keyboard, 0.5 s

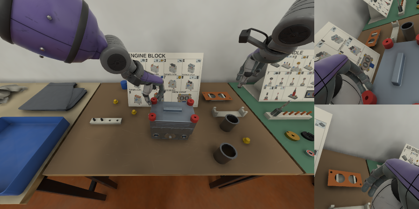R 323 221 349, 0 100 0, 54 0 84, 38, tips 15 20 124, 24 73 125, 6 73 125, -10 40 66. L -12 289 318, 2 100 -2, -76 0 -65, 30, tips 15 -24 124, 24 -69 125, 6 -69 125, -10 -40 65. Base. Head 0 45. Camera 1264, 0 71 71, 100 0 0

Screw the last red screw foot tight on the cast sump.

L> a1 q17 x1
